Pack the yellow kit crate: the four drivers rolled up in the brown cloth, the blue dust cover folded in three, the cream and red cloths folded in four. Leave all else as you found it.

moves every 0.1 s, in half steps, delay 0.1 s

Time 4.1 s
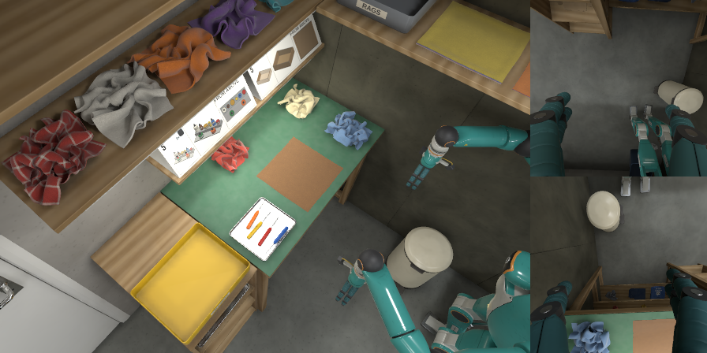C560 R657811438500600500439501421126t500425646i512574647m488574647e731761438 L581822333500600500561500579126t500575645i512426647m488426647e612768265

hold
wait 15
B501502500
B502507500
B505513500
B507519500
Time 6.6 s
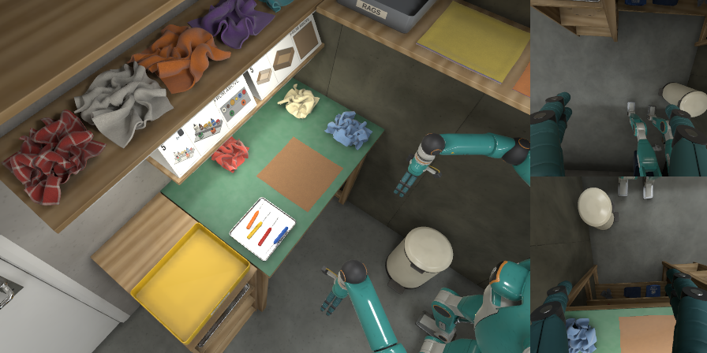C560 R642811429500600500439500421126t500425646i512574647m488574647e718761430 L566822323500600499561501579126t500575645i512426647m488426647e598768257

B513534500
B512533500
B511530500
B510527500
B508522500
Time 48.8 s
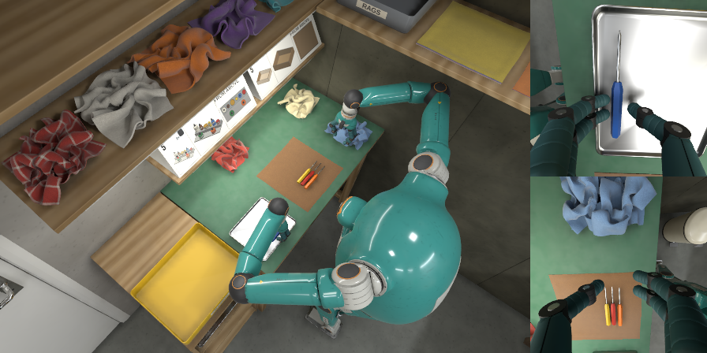C560 R587823489500600500579500439040t500471645i512528647m488528647e661756488 L517853390501600500421501561024t500521646i512480646m488480647e490791321

hold
hold
hold
L500500500
hold
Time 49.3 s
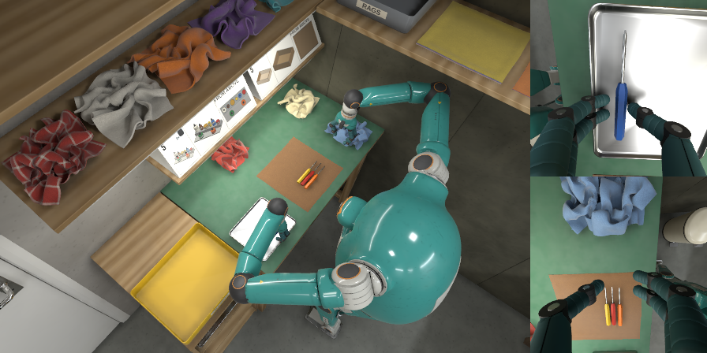C560 R587823489500600500579500439040t500471645i512528647m488528647e661756488 L517854390501600500421501561024t500521646i512480646m488480647e490791321

Lt500496500i500503501m500504500
Lt500495500i500504501m500505500
Lt500495500m500505500
Lt500495500i500506500m500505500
Lt500495500i500506500m500505500
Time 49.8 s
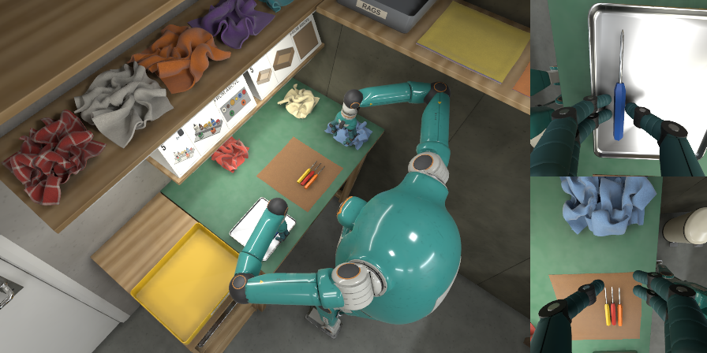C560 R588823489500600500579500439040t500471645i512528647m488528647e661756488 L517854390501600500421501561016t500517646i512483647m488484647e490791321

Lt500499500i500506500m500506500
Lt500497499i500502499m500502499
Lt500493497i500505498m500505498
Lt500488495i500507497m500507497
L500502500t500488495i500508497m500508497
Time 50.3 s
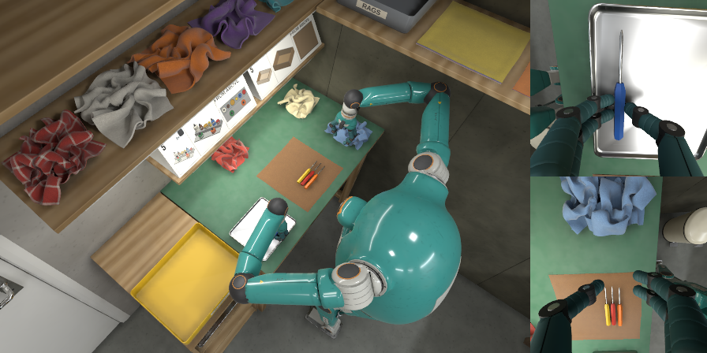C560 R588823489500600500579500439040t500471645i512528647m488528647e661756488 L517854390501600500421500561012t500516646i512486647m488487647e490791321

Lt500488495i500509496m500509496
hold
hold
L502484501i500508497m500508497
L502464504
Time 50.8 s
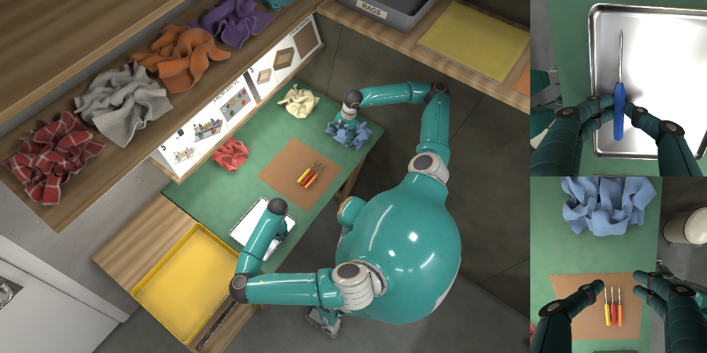C560 R587823489500600500579500439040t500471645i512528647m488528647e661756488 L517854390501600500421500561010t500515645i512487646m488487646e490791321

L507448517
L517444534
L527454554
L532470565
L536484570
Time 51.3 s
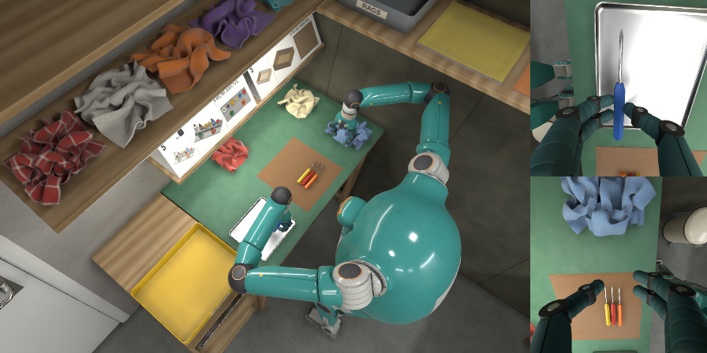C560 R587823489500600500579500439040t500471645i512528647m488528647e661756488 L521842397501600500421500561010t500515645i512487646m488487646e490787329

L537492571
L536496573
L538500574
L538502574
L536504573
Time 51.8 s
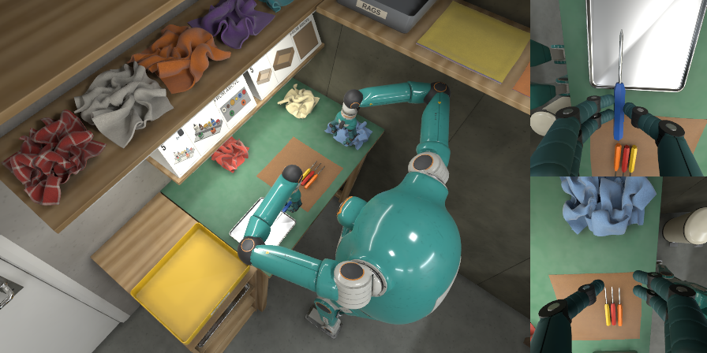C560 R587823489500600500579500439040t500471645i512528647m488528647e661756488 L530840417501600500421501561010t500515645i512487646m488487646e497787351

L536504573
L536504573
L536504573
L536506573
L538508574
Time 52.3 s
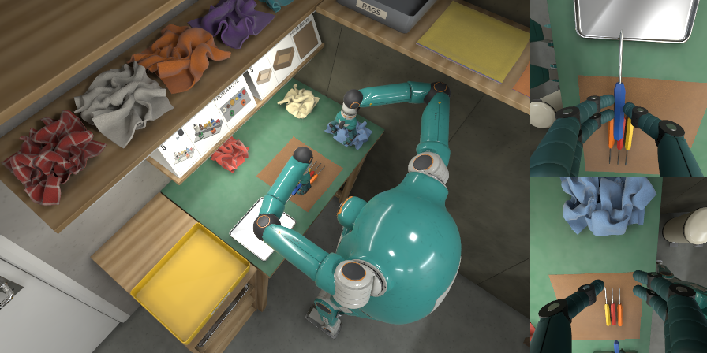C560 R587823489500600500579500439040t500471645i512528647m488528647e661756488 L540841437501600500421501561010t500515645i512487646m488487646e509785370

L537510571
L537516568
L535526565
L526532546502500501500
L516530526
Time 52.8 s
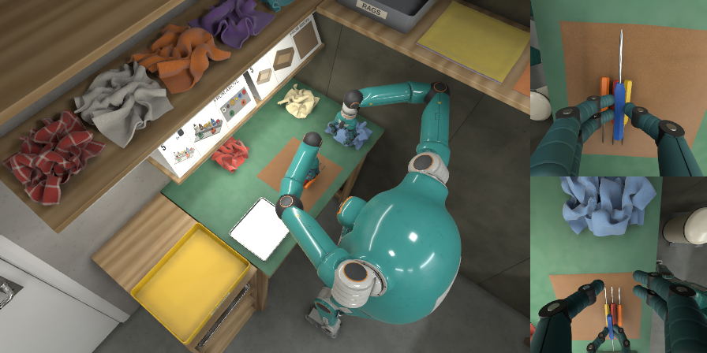C560 R587823489500600500579500439040t500471645i512528647m488528647e661756488 L550845456501600500421501561010t500515645i512487646m488487646e528783386

L505518511
L500506503
hold
hold
L500504500
